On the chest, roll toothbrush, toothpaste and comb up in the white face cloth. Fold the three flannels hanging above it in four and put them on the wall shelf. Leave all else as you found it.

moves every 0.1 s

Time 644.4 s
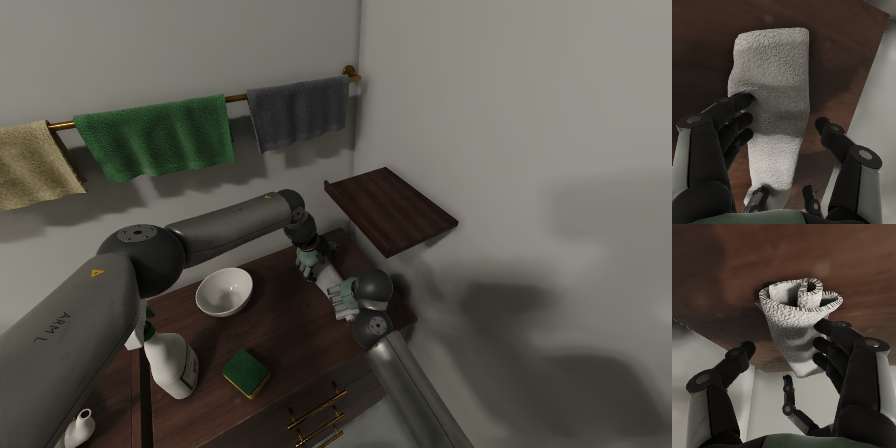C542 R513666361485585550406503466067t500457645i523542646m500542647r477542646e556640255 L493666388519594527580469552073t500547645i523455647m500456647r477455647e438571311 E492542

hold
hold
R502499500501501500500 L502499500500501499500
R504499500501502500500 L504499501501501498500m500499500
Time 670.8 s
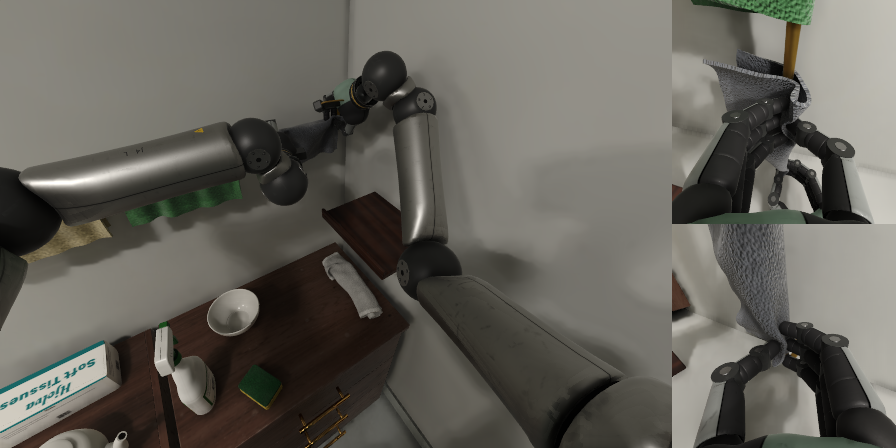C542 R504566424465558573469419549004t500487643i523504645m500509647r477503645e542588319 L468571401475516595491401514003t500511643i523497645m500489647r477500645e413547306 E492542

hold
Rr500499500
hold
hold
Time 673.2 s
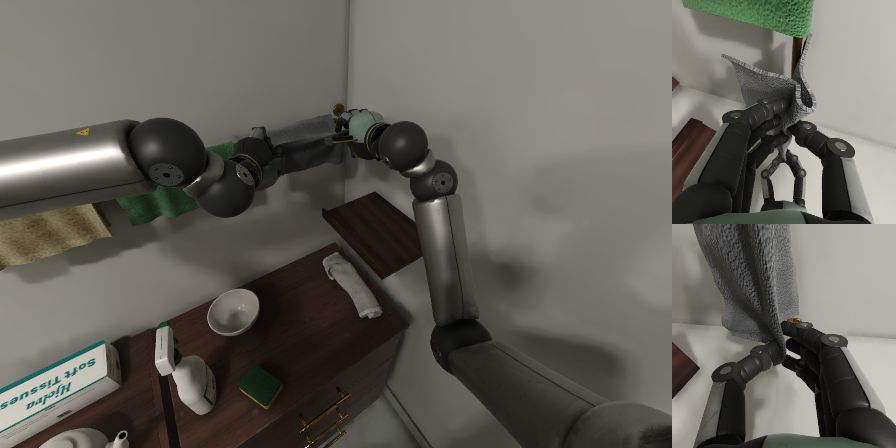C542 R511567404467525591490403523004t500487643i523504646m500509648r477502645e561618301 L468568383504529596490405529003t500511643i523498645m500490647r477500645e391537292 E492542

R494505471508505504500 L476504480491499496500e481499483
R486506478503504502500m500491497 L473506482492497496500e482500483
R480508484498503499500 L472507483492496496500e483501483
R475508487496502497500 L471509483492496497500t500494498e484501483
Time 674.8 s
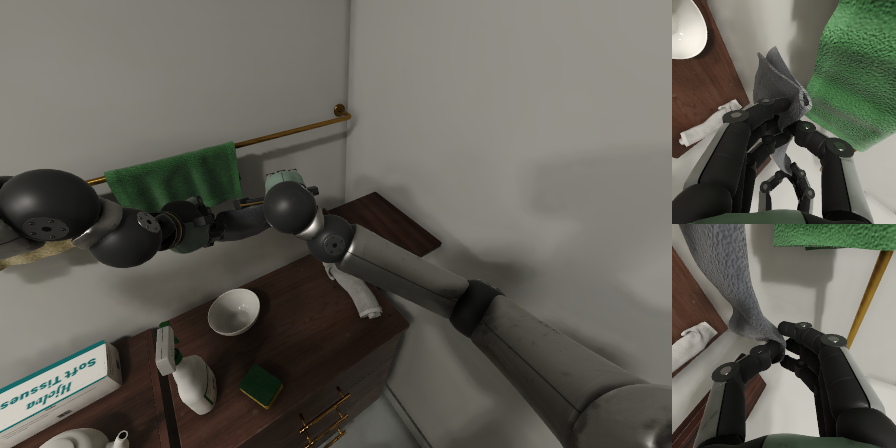C542 R476591379481548586480413544004t500487644i523503645m500509648r477501644e565606312 L437597361500560580475423558003t500510643i523498645m500489647r477502645e371547270 E492542

R505531494496500501500 L504529498500502501500
R506531494497500502500 L503529499501502501500
R506531494496500502500 L503530499501502502500
R506530493496501502500 L504530499501502502500
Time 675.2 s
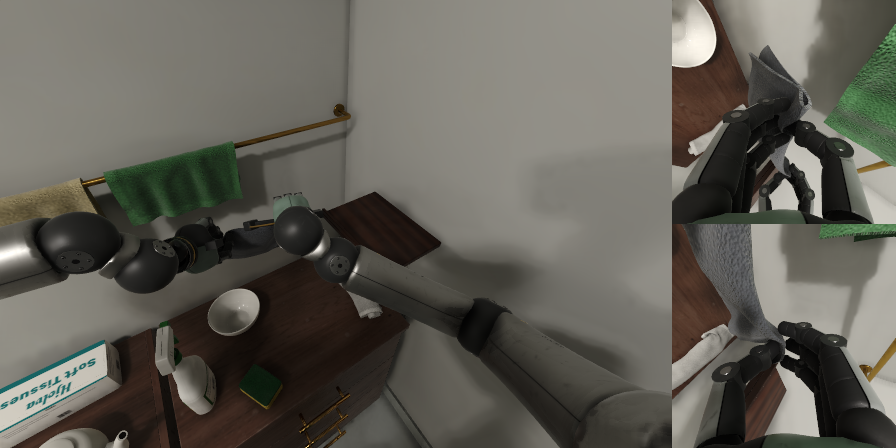C542 R477605377480553582481415550004t500487644i523503645m500509648r477501644e569612306 L438610361501560580478422558003t500510643i523498645m500489647r477502645e369555269 E492542

R506530493497501502500 L504529499500503501500e499515496
R507531493497500503500t500507497 L504529499500503501500e499513497
R508532493496500503500 L505529499501502502500e501515500
R508530493496501502500 L506530499500502502500e502516502
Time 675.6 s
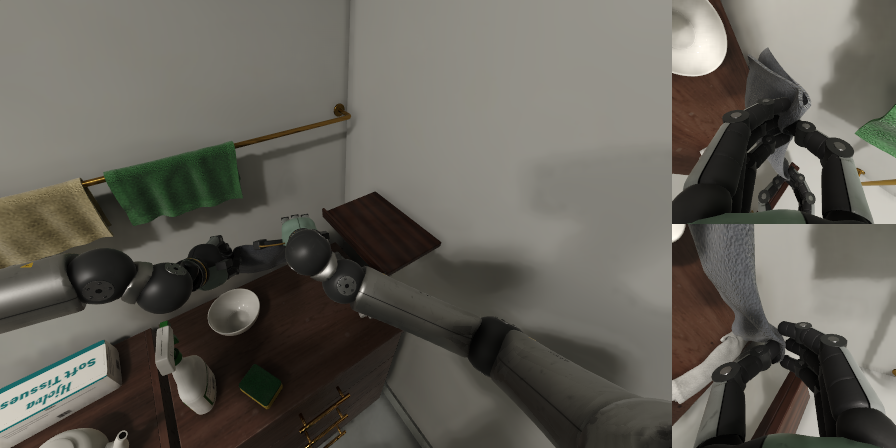C542 R480621374478557579485418555004t500487644i523503645m500508648r477501644e573618300 L439626361503559581483421559003t500510643i523498645m500489647r477502645e369561268 E492542

R507530493497501501500 L505530499500502502500e502514503
R507531492497500501500 L506529499500503502500e506513505
R507531492496500501500 L507529500499502502500e506512509
R508530494496501500500 L510527503496501501500
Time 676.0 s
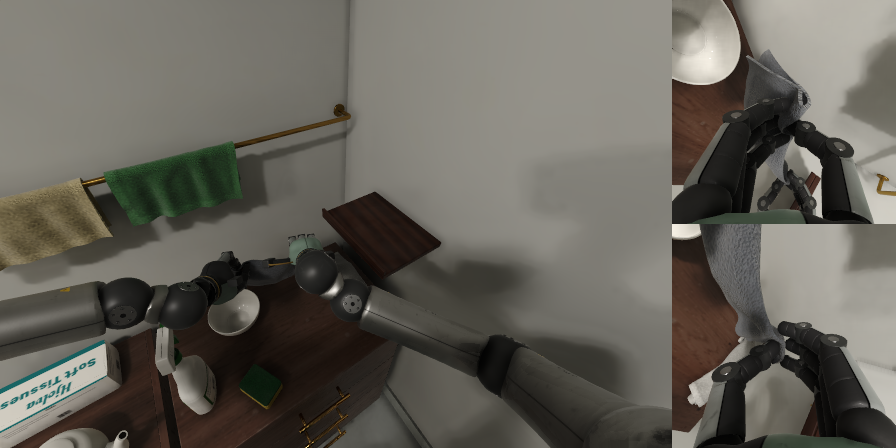C542 R482635371478561576487421560004t500487644i523503645m500508648r477501644e576622294 L441639361503560580487421560003t500510643i523498645m500489647r477502645e371567270 E492542

R510530495496502498500 L514526505493501501500
R515528498496503497500 L517523507490501501500
R518525502496504497500 L519521508488501501500
R521522505496505497500 L520517509486500500500
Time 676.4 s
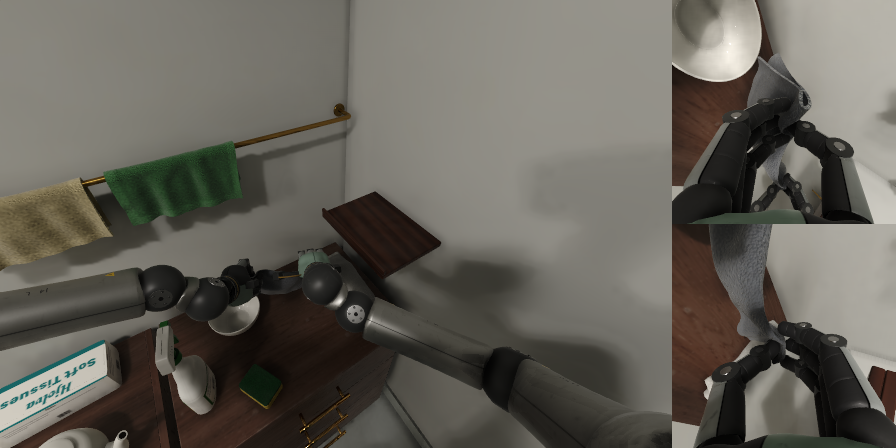C542 R488647371483566573487425565004t500487644i523503645m500508647r477501644e578624291 L448650364504571570489430571003t500510643i523498645m500489648r477502645e379571280 E492542

R523521505495506497500 L520515510485500500500
R523519506495506496500 L519513510485500500500
R522517507495506496500 L518511509486500500500
R519514506496505497500 L515508507489499500500
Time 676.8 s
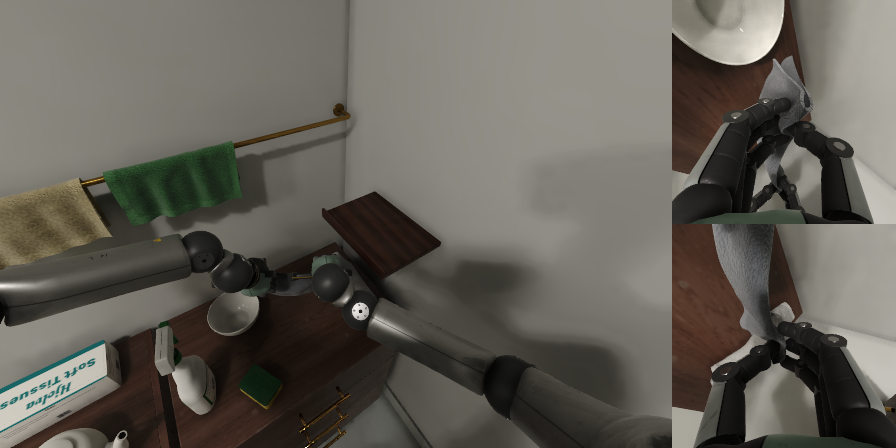C542 R498657374494572569489431571004t500487644i523503645m500508647r477501644e578626288 L456657368504585553488448584003t500509643i523498645m500489648r477502645e392572292 E492542

R514510504497504497500 L511505505492499500500
R508504502 L506502502496500500500
hold
R500499498
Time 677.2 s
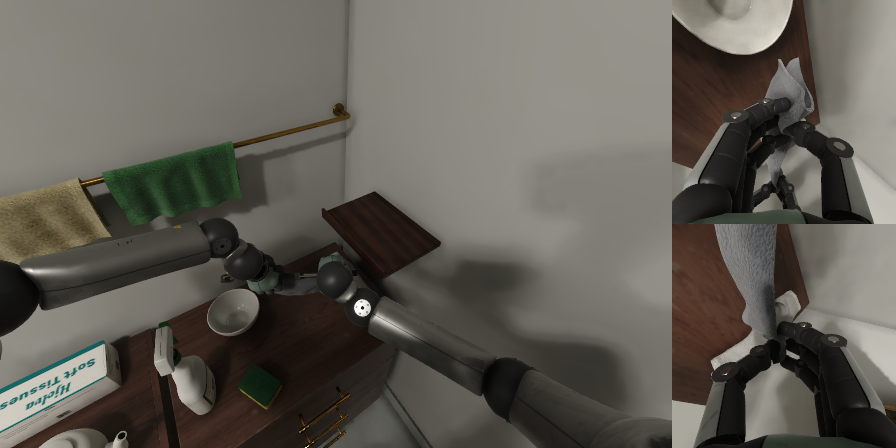C542 R502660375498574567490433574004t500487644i523503645m500508647r477501644e578626287 L459659369504588546488454588003t500509643i523498645m500489648r477502645e397572296 E492542

hold
hold
hold
R501499500
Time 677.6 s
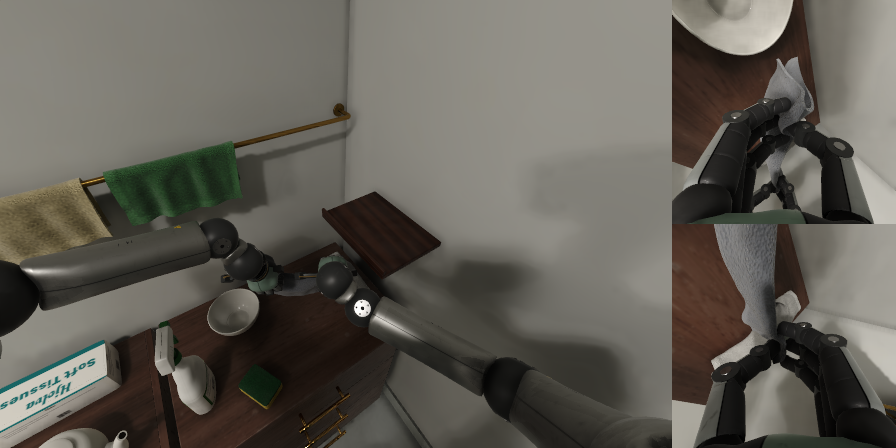C542 R502660375498574567490433574004t500487644i523503645m500508647r477501644e578626287 L459659370504588547488454588003t500509643i523498645m500489648r477502645e397572296 E492542

L500499500
hold
R500499499
L501499499
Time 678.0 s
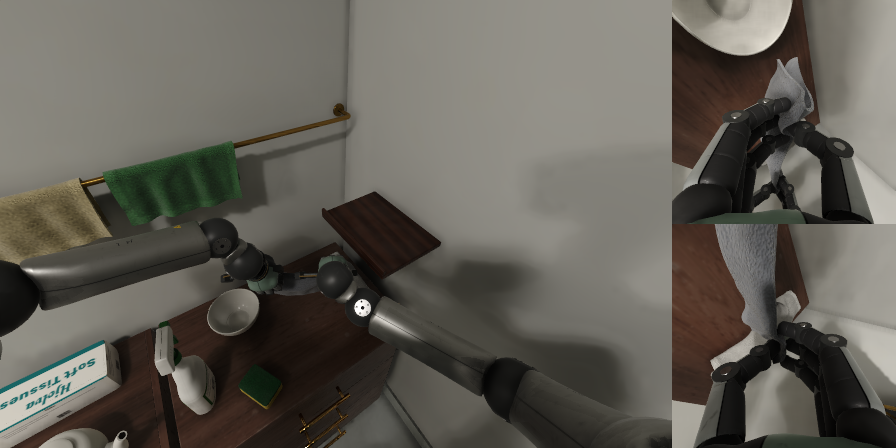C542 R502660376498574567490433574004t500487644i523503645m500508647r477501644e578626287 L459659370504588547488454588003t500509643i523498645m500489648r477502645e397572296 E492542

hold
hold
hold
hold
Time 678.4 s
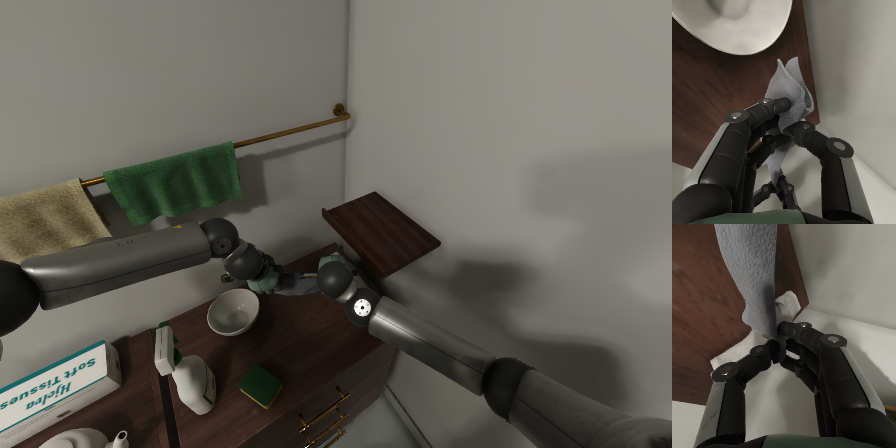C542 R502660376498574567490433574004t500487644i523503645m500508647r477501644e578626287 L459659370504588547488454588003t500509643i523498645m500489648r477502645e397572296 E492542

R501502500 L501502500499500500500
R503506500 L503506500498500501500
R504510500 L504509500497500501500
R504512499499500500500 L504512500497499501500
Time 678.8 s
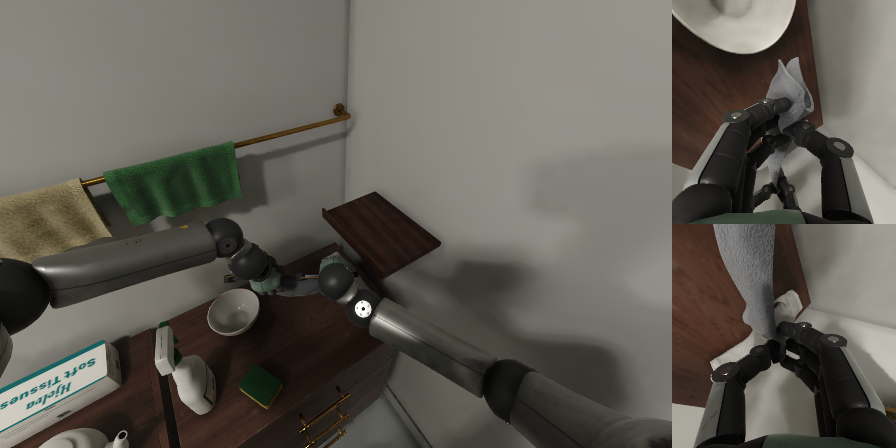C542 R503662376498574567490433574004t500487644i523503645m500508647r477501644e579627287 L460662370504590544488457589003t500509643i523498645m500489648r477502645e399573298 E492542

R503514498498500500500 L503513499497499500500
R503514496 L502513496497500500500
R502512493499500501500 L501513493498500500500
R502511490498500501500 L502512490498500500500
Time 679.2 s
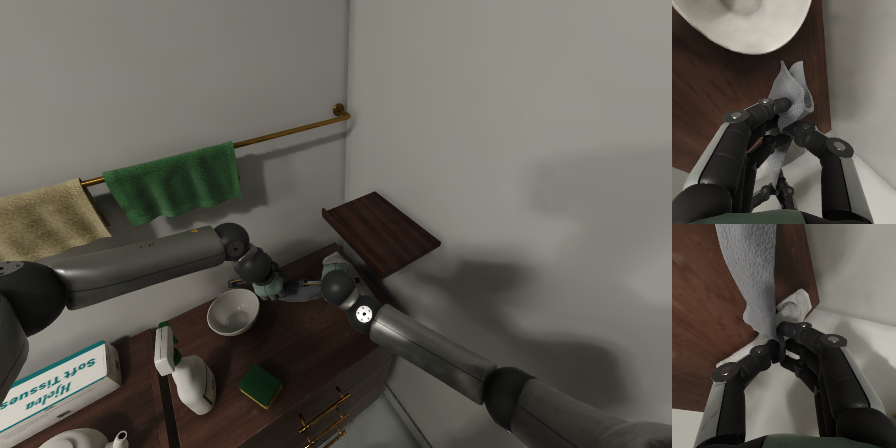C542 R504669375498576565490435575004t500487644i523503645m500508647r477501644e578628284 L461669369503592540487461591003t500509643i523498645m500489648r477502645e402576298 E492542

R502510489498499500500 L502510489
R502510489498499500500 L502509489498500500500
R502510488497499501500 L502510488
R501509488497499501500 L502510488498500499500
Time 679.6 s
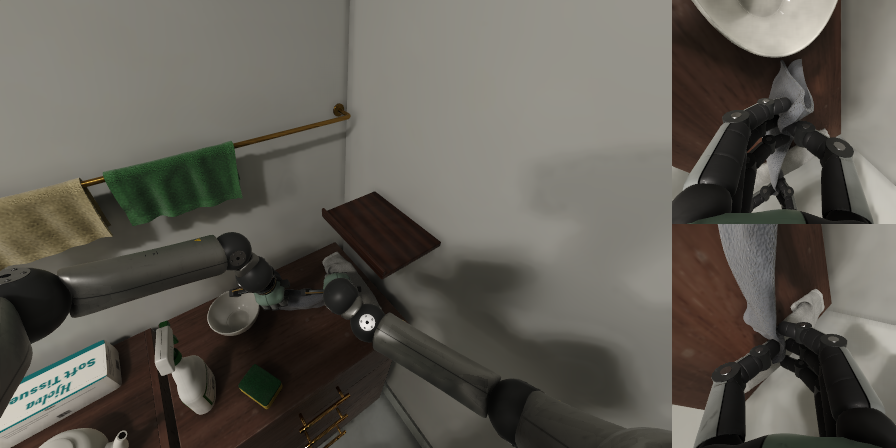C542 R504674370496578562489438578004t500487644i523503645m500508647r477501644e579631279 L462673364503593538487463592003t500509643i523498645m500489648r477502645e402579298 E492542

R502509487497499501500 L501509488498500499500
R502509488497499501500 L501508487498500500500e501502500
R502509487497500501500 L502508486498500500500
R502508487497500501500 L503508487498500500500
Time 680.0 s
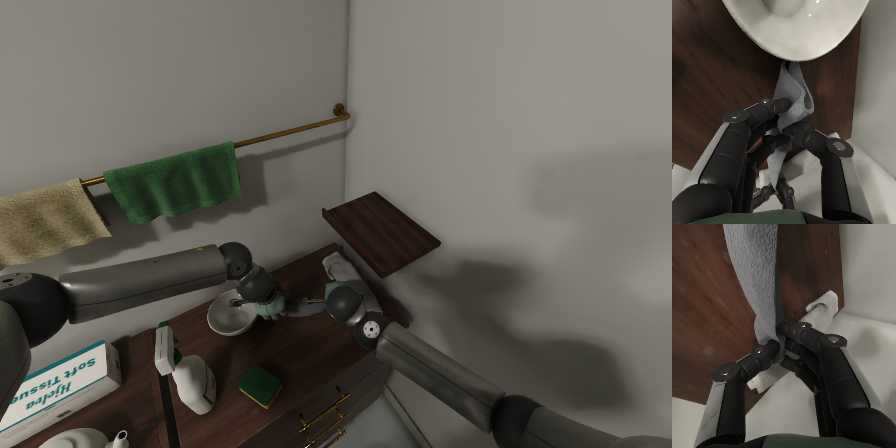C542 R505678365494581558489441580004t500487644i523503645m500508647r477501644e579633274 L463677359504594535487466593003t500509643i523498645m500489648r477502645e402580297 E492542

R503508487497499501500 L502509487497500500500
R502508487497499501500 L502508487497500500500
R502508487496499501500 L502508487497500500500
R502508487496499501500 L502508487497500500500
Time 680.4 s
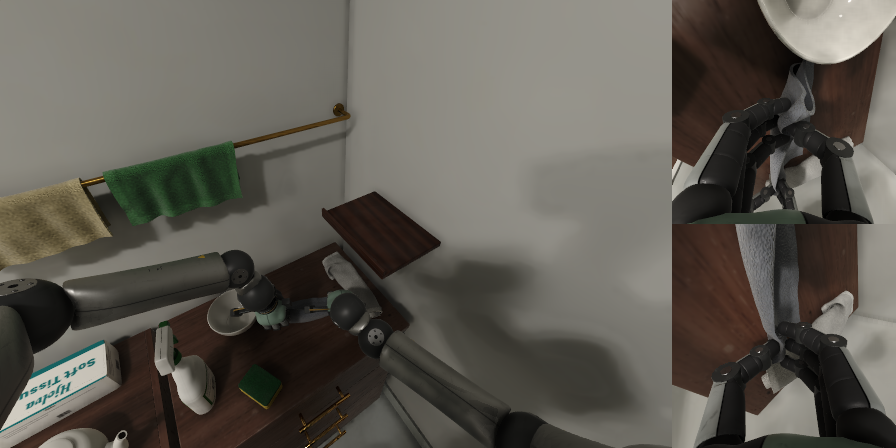C542 R506681360493583555489445583004t500487644i523503645m500508647r477501644e579635269 L463681354504595531487469594003t500509643i523498645m500489648r477502645e402582296 E492542

R502508487496499501500 L502508487497500500500
R503508487496498501500 L502508487497500501500
R503508487496499501500 L502508487498500501500
R502508487496499501500e497503489 L502508487498500501500
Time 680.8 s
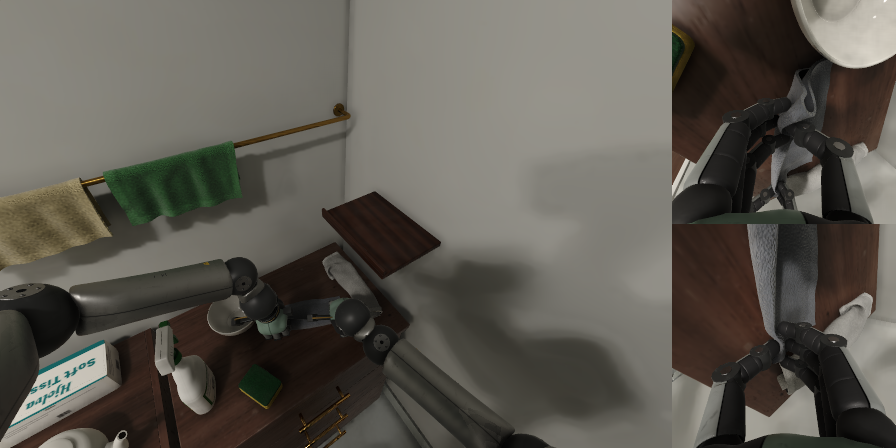C542 R507686354490587549488450586004t500487644i523503645m500508647r477501644e577637262 L464686348503596527487474596003t500509643i523498645m500489648r477502645e403584296 E492542

R502508487496499501500e496502489 L502508487498500500500
R502508488496499501500 L502508488498500500500
R501506490497499501500 L501506490498499501500
R501504492498500501500 L501503492
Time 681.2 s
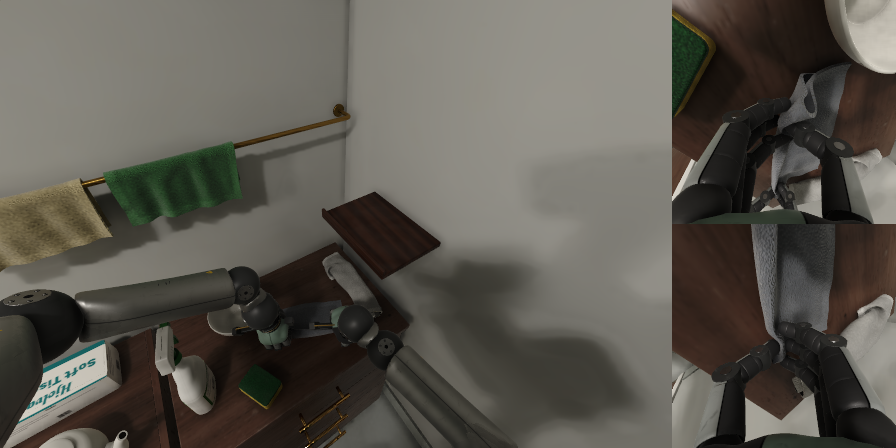C542 R507690349488589544488455589004t500487644i523503645m500508647r477501644e576639257 L465690343502597524487477596002t500509642i523498645m500489648r477502645e403587295 E492542

R501502496 L501501495
hold
hold
hold
hold
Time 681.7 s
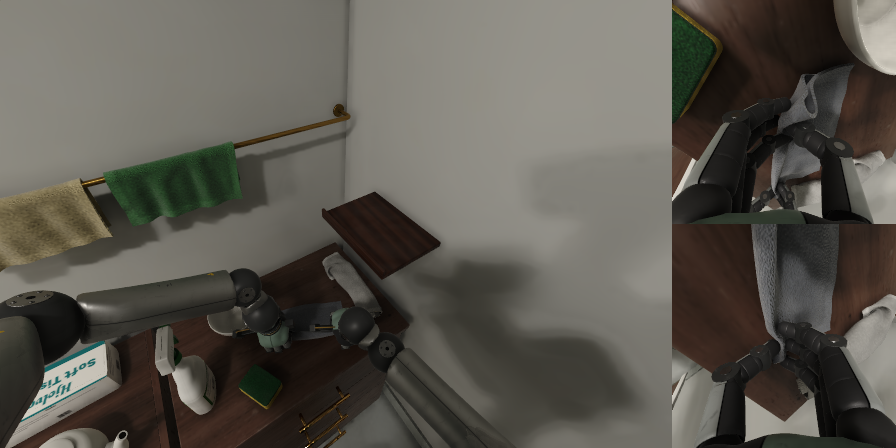C542 R507690348487589543488456589004t500487644i523503645m500508647r477501644e576639256 L465690342502597523486477596002t500509642i523498645m500489648r477502645e403587295 E492542

R502500498499500500500 L501500498
R503501496 L502502497
R503502495499500499500 L503503495
R504502495498500499500 L504503494501500501500
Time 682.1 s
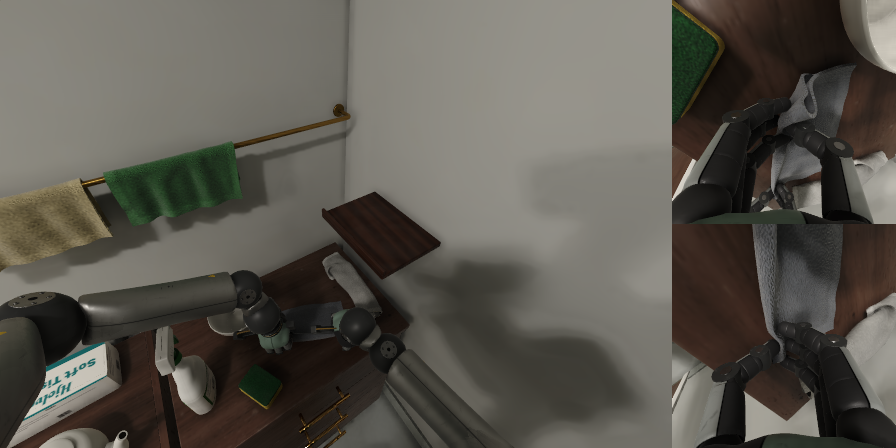C542 R508691347488590542488457590004t500487644i523503645m500508647r477501644e576639255 L465691341502597523486477596002t500509642i523498645m500489648r477502645e404588295 E492542

R505503494498500499500 L504504493
R505504493498500499500 L504505493501500501500
R505503494497500499500 L504505493502500501500
R505503494 L504504494
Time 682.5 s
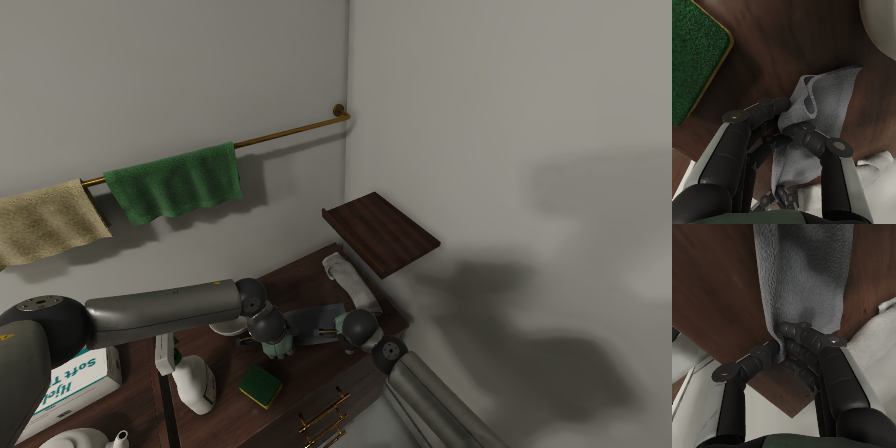C542 R510693345489592538487461591004t500487644i523503645m500508647r477501644e575640253 L467693339500597526487475596003t500509642i523498645m500489648r477502645e405590295 E492542

R504502495498500500500 L503503495
R503501497 L502502496
L502501497501500500500
R501500499500500499500
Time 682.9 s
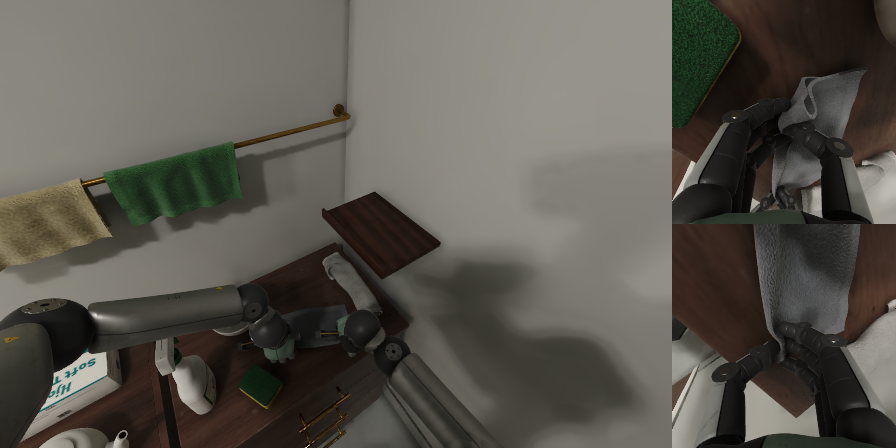C542 R511694344489592536487462592004t500487644i523503645m500508647r477501644e574640251 L468695338500596526487474596003t500509642i523498645m500489648r477502645e405591294 E492542

hold
hold
hold
Rt500503499i500504501m500497498r500505502 Lt500501500i500496501m500504498r500495501
Rt500496500i500513502m500507499r500514502 Lt500508502i500487502m500496499r500484502
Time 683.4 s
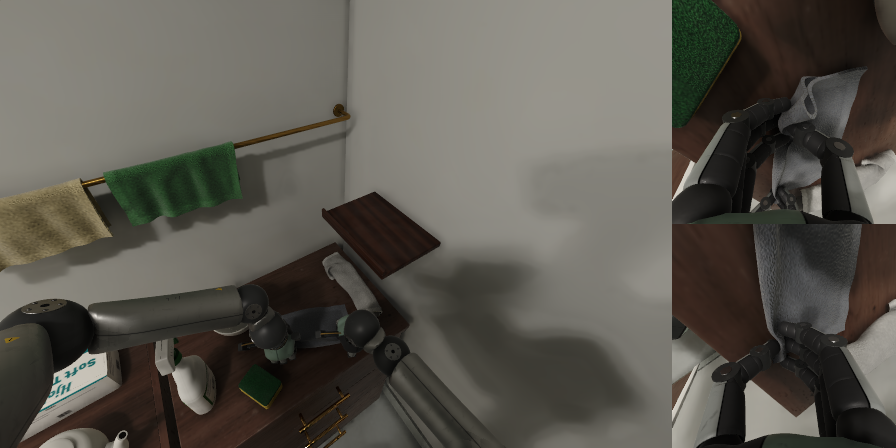C542 R512694344490593536487463592004t500487644i523503645m500508647r477501645e575640252 L468695338500596527487474596003t500509643i523498645m500488648r477501645e405591294 E492542

Rt500490501i500518502m500513499r500518502 Lt500514502i500482501m500490499r500483501
Rt500489501i500515501m500513499r500517501 Lt500514502i500484501m500489499r500482501
Rt500492501m500509500 Lt500509501r500488500
Rt500496500m500504500 Lm500497500r500492501
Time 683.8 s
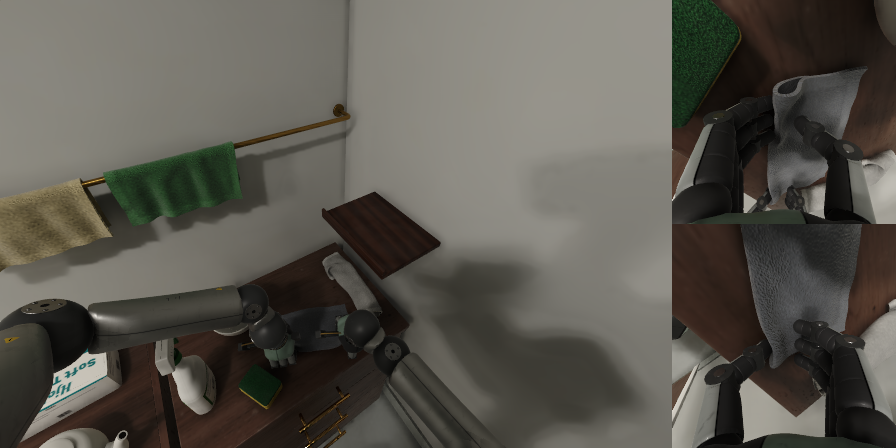C542 R512694344490593536487463592026t500477645i523520647m500521646r477520646e575640252 L468695338500596527487474596026t500522645i523480647m500479647r477482646e405591294 E492542

Rt500499500r500502500
hold
L500499499
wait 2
R500499499
R500497497 L500497498
R500495496 L500495496
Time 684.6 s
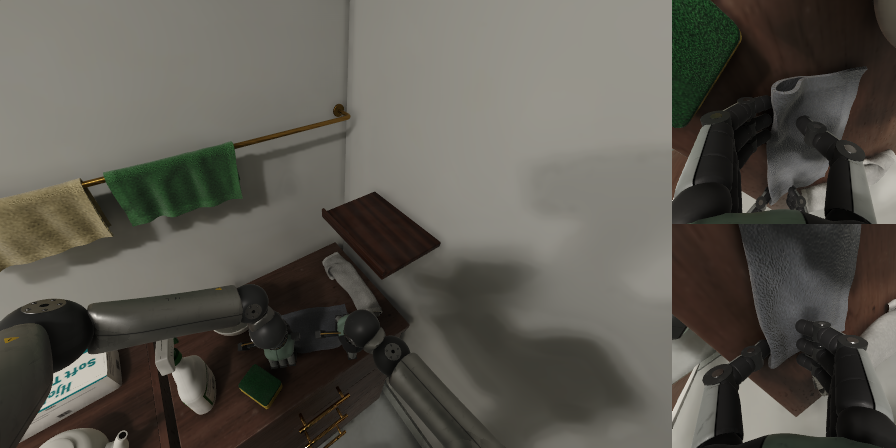C542 R512693343490593536487463592028t500476645i523522647m500522646r477522647e575640252 L468694337500596527487474596028t500524645i523478647m500478647r477478647e405591294 E492542

R501493495 L501493495
R501491494 L501491495
R501490493 L501489495
R501489493 L500489496
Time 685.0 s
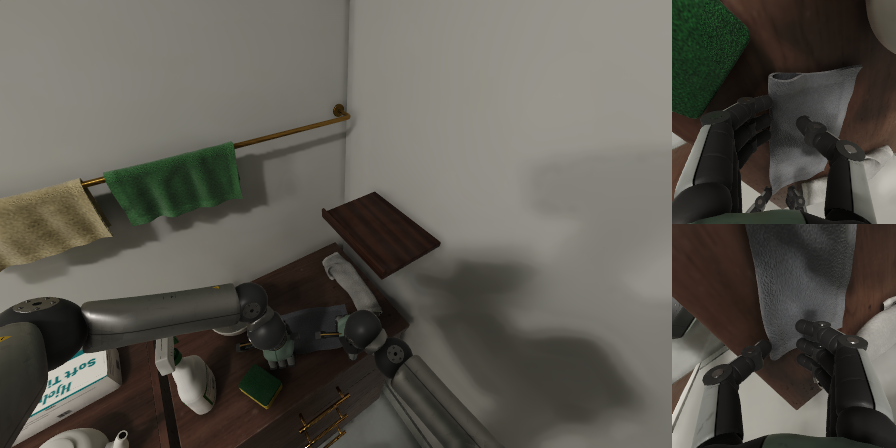C542 R512690341490593536487462592028t500476645i523522647m500522646r477522647e575640250 L468691336500596527487473596028t500524645i523478647m500478647r477478647e404589294 E492542

R502489493501500500500 L500488497499501501500
R502489494502500501500 L500488499499502501500
R502490494504500501500 L500488499498504500500
R502490493505500500500 L500488499497505500500
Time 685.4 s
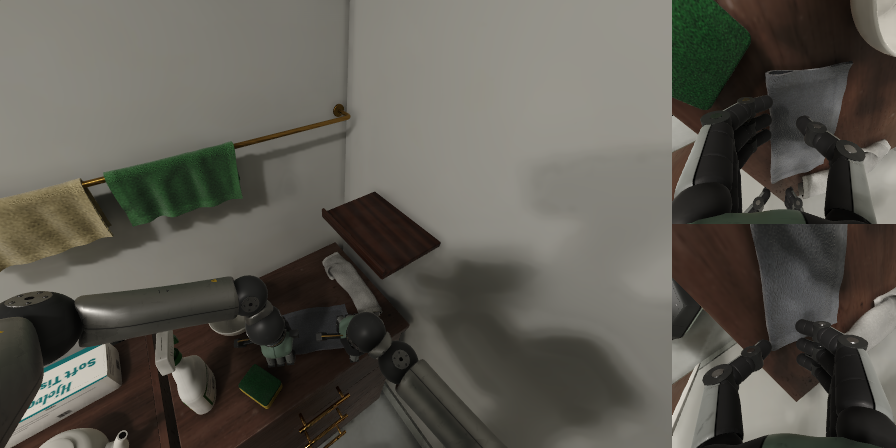C542 R513686339489591539487459591028t500476645i523522647m500522646r477522647e579639249 L468686335501597525490475596028t500524645i523478647m500478647r477478647e403587295 E492542

R502489493506500501500 L500488500497507501500
R502491493506500501500 L501489500496508501500
R502493493505500501500 L500492499496508501500
R502495495504500501500 L500494499497506500500
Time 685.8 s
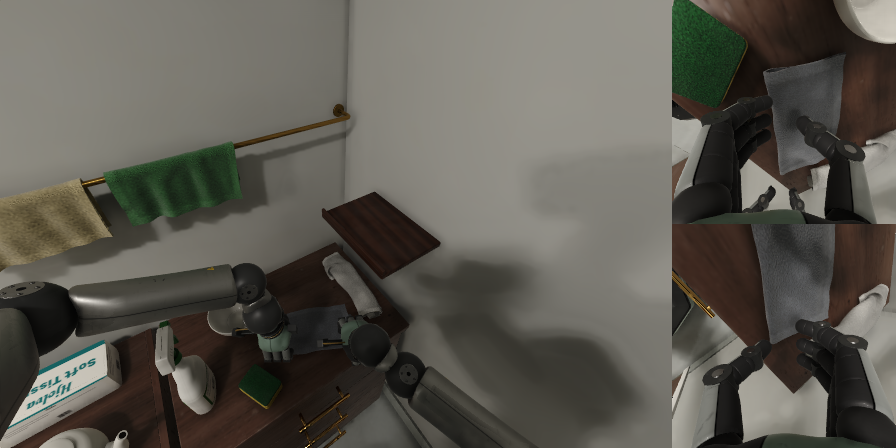C542 R513682336488588547488452587028t500476645i523522647m500522646r477522647e591636252 L468682335502598520501480598028t500524645i523478647m500478647r477478647e403583297 E492542

R501498497503500500500
R500499498 L499499499500501500500
R500499499500500500500 L500500499
hold
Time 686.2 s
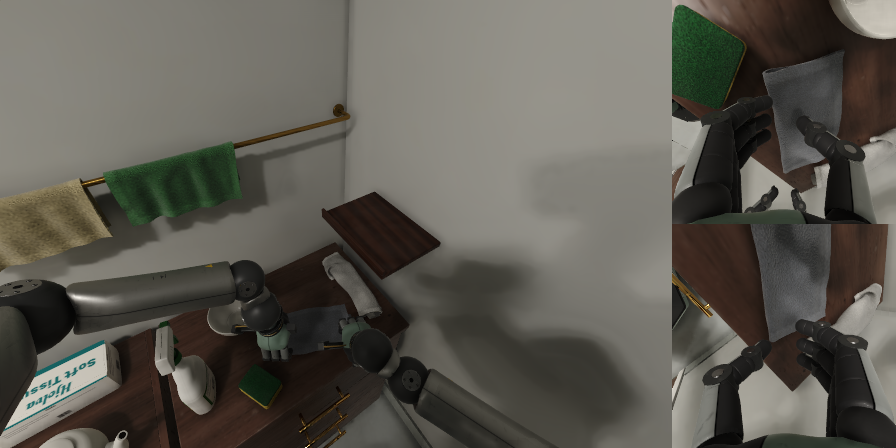C542 R514681336488586549488450586028t500476645i523522647m500522646r477522647e594634254 L468681335503598518504482598028t500524645i523478647m500478647r477478647e402583297 E492542

hold
L500499499
hold
L501499500500501500500t500503500i500496500m500497500r500497500
L502499501499504501500t500507500i500493500m500493500r500493500
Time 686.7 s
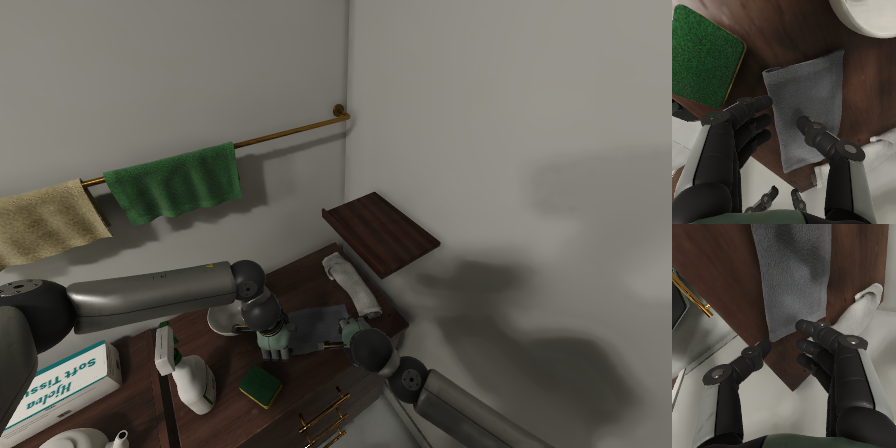C542 R514681336488586549488450586028t500476645i523522647m500522646r477522647e594634254 L468681335503598518505482598029t500524645i523478647m500478647r477477647e403583297 E492542

R502500499 L503498502499508501500t500510500i500490500m500490500r500490500
R503500499 L504498503499512501500t500510500i500491500m500491500r500491500
R503499499500499501500 L505498504498514502500m500494500
R503499499499499501500 L506498505498514502500
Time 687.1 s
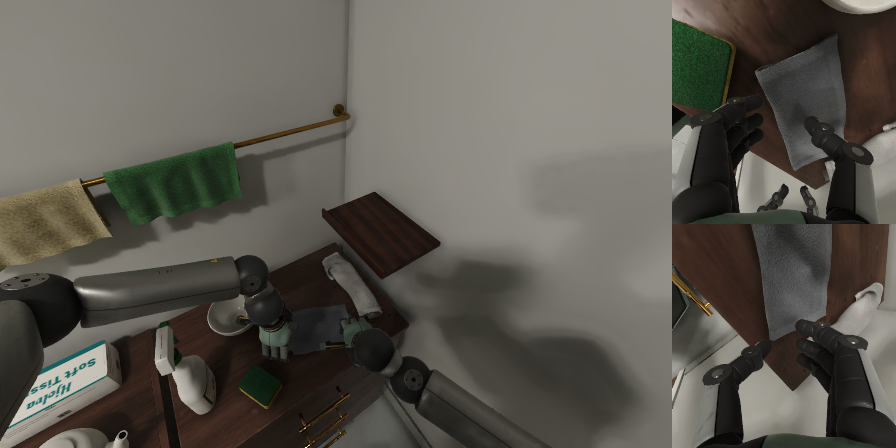C542 R515681336487586549488450586028t500476645i523522647m500522646r477522647e594634252 L470681337504599515521484596049t500534645i523467647m500468647r477468647e405581299 E492542

R504500498 L507498505498515502500e510492508
R504500499 L506499504499515502500e510492508
R505500499500499501500 L506499505499515502500
R505500499499499501500 L506499505498514501500
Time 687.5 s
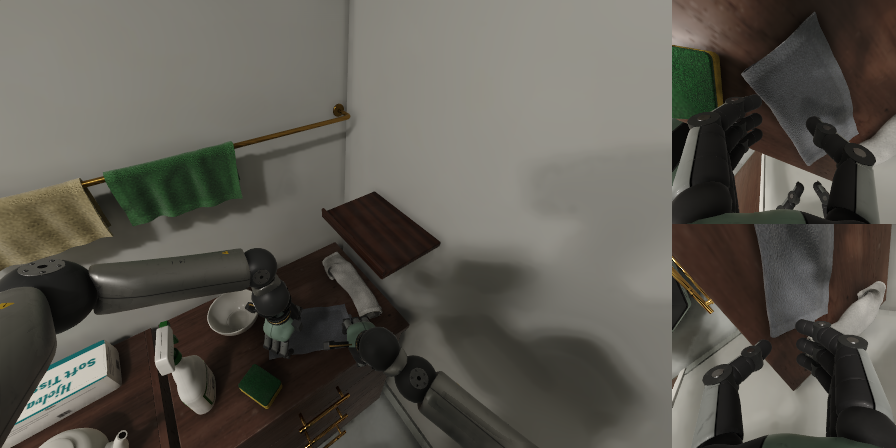C542 R517682336486587548488451586028t500476645i523522647m500522646r477522647e592636247 L473680339504599512543487589051t500535645i523466647m500466647r477467647e409578302 E492542

R505500499499499500500 L506499505498515501500
R505500500499499500500 L505499505499515502500
R506500499499499501500 L506499505499514502500
R506500499 L506499505498515502500
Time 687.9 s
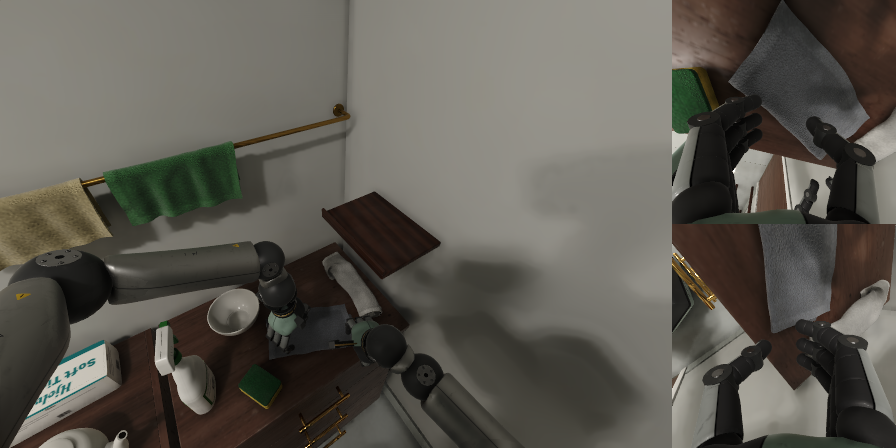C542 R519682336484588546487452587028t500476645i523522647m500522646r477522647e588637241 L476680342504600509562491578051t500536645i523466647m500466647r477467647e414576305 E492542

R506500499500499501500 L506500505498515502500
R505500499499499501500 L506501505499515501500
R505500499 L506502505499514501500
R505500499499499500500 L505503505499514502500
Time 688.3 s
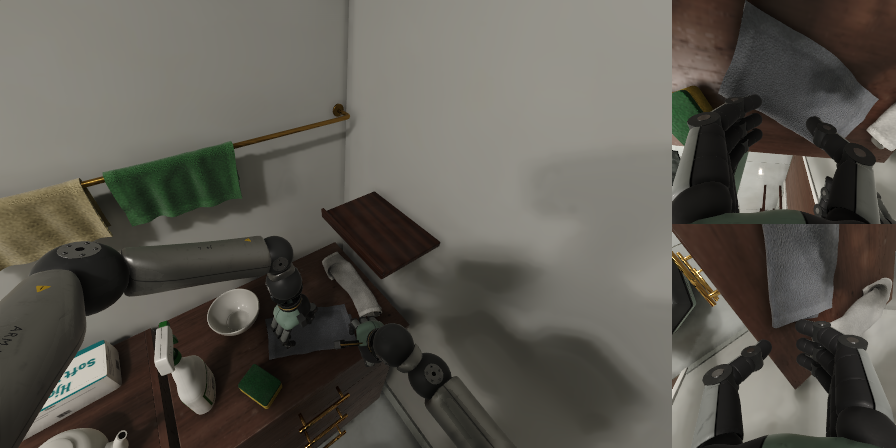C542 R521682336483588545486453587028t500476645i523522647m500522646r477522647e584638237 L478681345504600505579494561051t500536645i523466647m500466647r477467647e420575307 E492542

R506500499 L506504505499515502500
R505500499500499501500 L506505505499515501500
R504500499500499501500 L506506505499515501500
R504500499 L506506506499515501500
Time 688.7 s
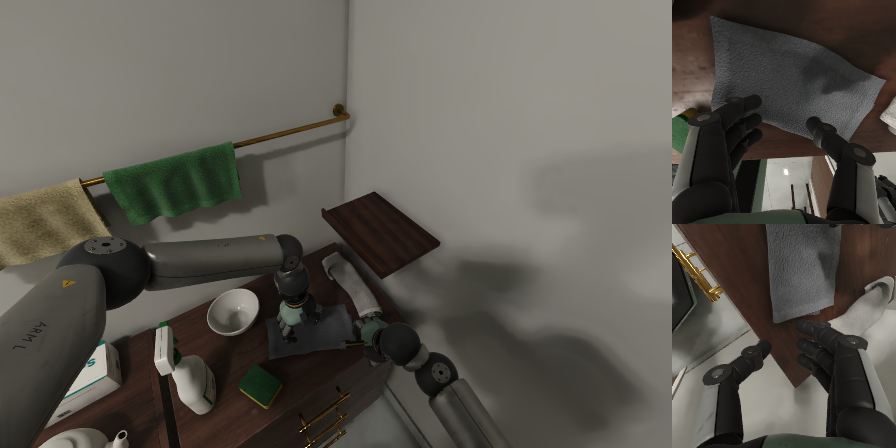C542 R523682336481588544486453587028t500476645i523522647m500522646r477522647e580639233 L481684347502600503591497542051t500536645i523466647m500466647r477467647e427574309 E492542

R503500499499500500500 L506506506499514502500
R503500499 L505507505499514502500
R502500499500499500500 L505506505499513501500
R502499499 L504504503499510501500
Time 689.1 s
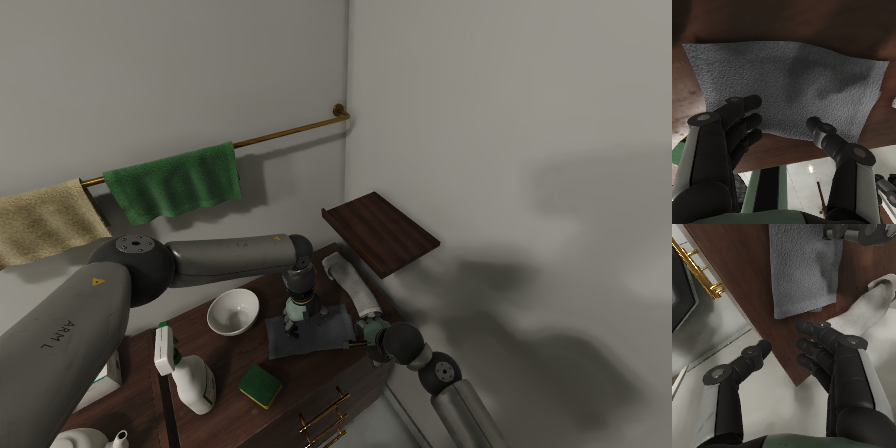C542 R525683336481588543485454588028t500476645i523522647m500522646r477522647e577639232 L484687350501600500598499521051t500536645i523466647m500466647r477467647e435575310 E492542

L502502501500506500500
L500500500500502500500
hold
hold
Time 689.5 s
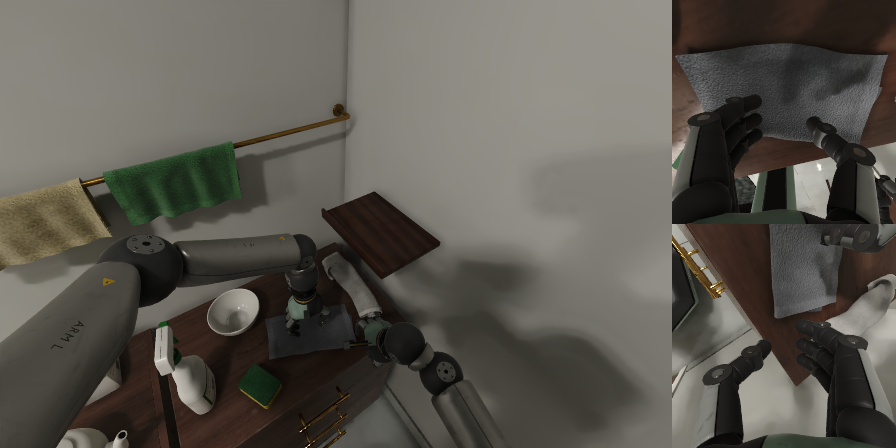C542 R525683336481588543485454588028t500476645i523522647m500522646r477522647e577639231 L484687351500600500599500516051t500536645i523466647m500466647r477467647e437575310 E492542

hold
hold
hold
R499499499 L499500498
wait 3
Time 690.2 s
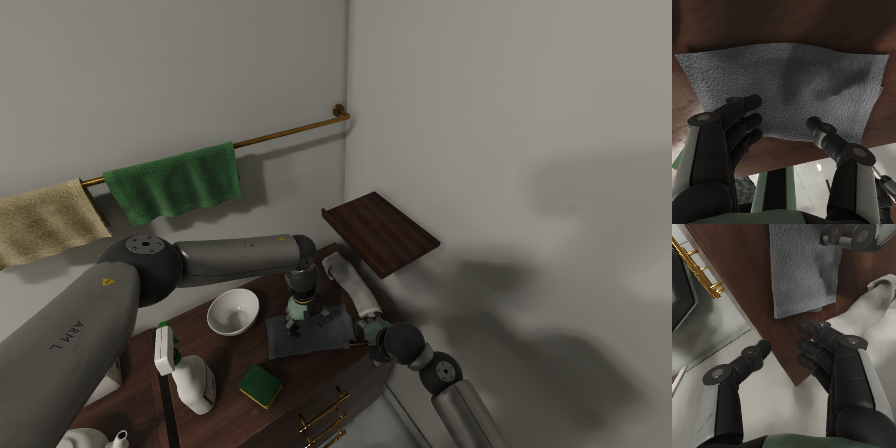C542 R525683336481588543485454588028t500476645i523522647m500522646r477522647e577639231 L484688350500600500599500516051t500536645i523466647m500466647r477467647e436575310 E492542

R499499500499500500500t500496500i500504500m500504500r500504500 L498498499501499499500
R497499501498500499500t500493500i500507500m500507500r500507500 L495496498
R496499502498501498500t500490500i500510500m500510500r500510500 L492495497501498498500
R495499502498501498500t500489500i500511500m500511500r500511500 L492495496501497497500
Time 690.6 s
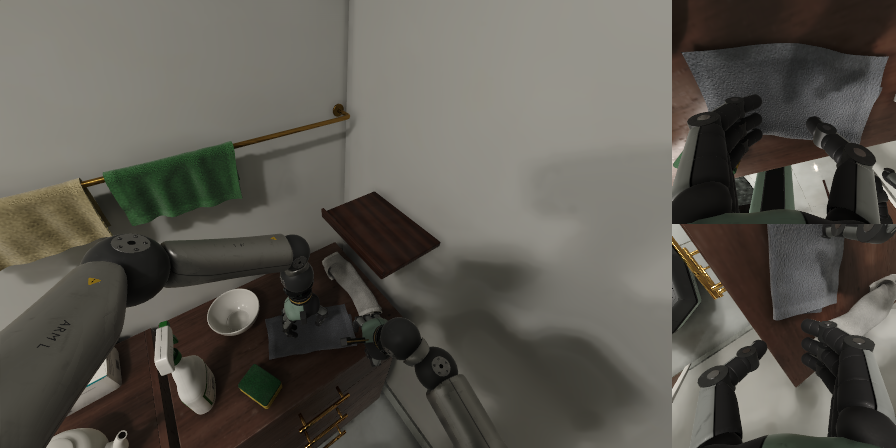C542 R524683337482590541485457589043t500469645i523530647m500530646r477530647e575640233 L482686350503600501598497519051t500536645i523466647m500466647r477467647e432574310 E492542

R495500503497501498500t500488500i500512500m500511500r500512500 L491495496501497497500
R494499504497501498500t500487500i500512500m500512500r500512500 L491495496501498497500
R495500503497500498500t500487500i500512500m500512500r500512500 L492494497501498497500
R495499504497500497500t500487500i500512500m500512500r500512500 L492494496501497497500
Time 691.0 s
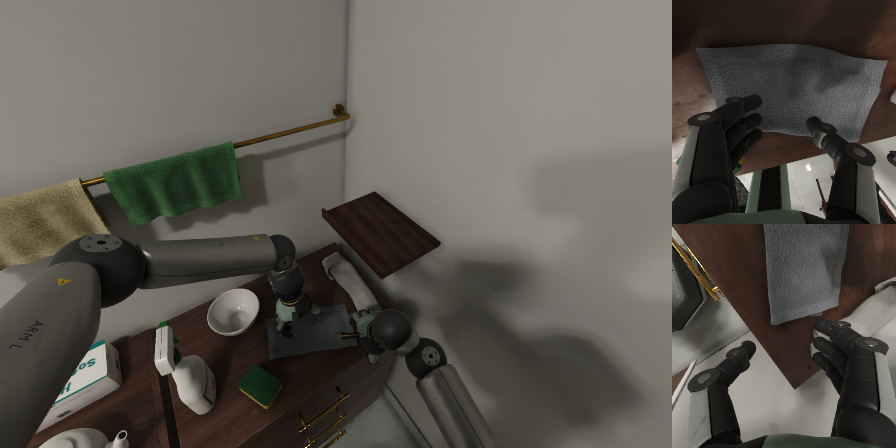C542 R522683338485592537484461591067t500457645i523542647m500542647r477542647e571641238 L479685349506600503597493522051t500536645i523466647m500466647r477467647e424573309 E492542

R495500504497501497500t500487500i500512500m500512500r500512500 L492494496501497498500
R495500504497501498500t500488500i500512500m500511500r500511500 L491494496501498498500
R495500504497500498500t500488500i500511500m500511500r500511500 L492494496501498497500
R494500504497500497500t500486500i500511500m500511500r500511500 L491495496500498497500
